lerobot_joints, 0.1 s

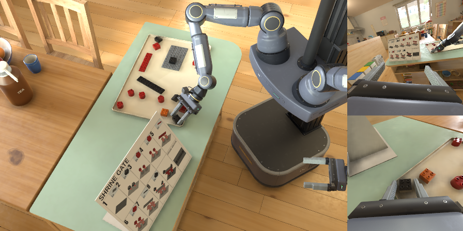R joints 28 76 43 102 24 -53 102, 614 -95 743, 79 9 -61, 11 -99 -1, 46. L joints 70 25 1 95 65 89 22, 385 479 985, 78 -61 -16, -62 -71 -33, 110. Torso joints 459. Base. Camera 979 804 2220, -20 -52 -83, -89 46 -7
{"right_j1.pos": 28.1, "right_j2.pos": 76.2, "right_j3.pos": 43.2, "right_j4.pos": 102.4, "right_j5.pos": 24.1, "right_j6.pos": -53.4, "right_j7.pos": 102.1, "right_grip.pos": 42, "left_j1.pos": 69.7, "left_j2.pos": 24.6, "left_j3.pos": 1.4, "left_j4.pos": 95.1, "left_j5.pos": 65.5, "left_j6.pos": 89.4, "left_j7.pos": 21.9, "left_grip.pos": 100, "t1.pos": 458.9, "forward.pos": 0.0, "left.pos": 0.0, "turn_left.pos": 0.0}

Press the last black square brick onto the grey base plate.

{"right_j1.pos": 28.0, "right_j2.pos": 76.2, "right_j3.pos": 43.2, "right_j4.pos": 102.5, "right_j5.pos": 24.3, "right_j6.pos": -53.5, "right_j7.pos": 102.1, "right_grip.pos": 6, "left_j1.pos": 69.7, "left_j2.pos": 24.6, "left_j3.pos": 1.4, "left_j4.pos": 95.0, "left_j5.pos": 65.5, "left_j6.pos": 89.4, "left_j7.pos": 21.9, "left_grip.pos": 100, "t1.pos": 458.9, "forward.pos": 0.0, "left.pos": 0.0, "turn_left.pos": 0.0}
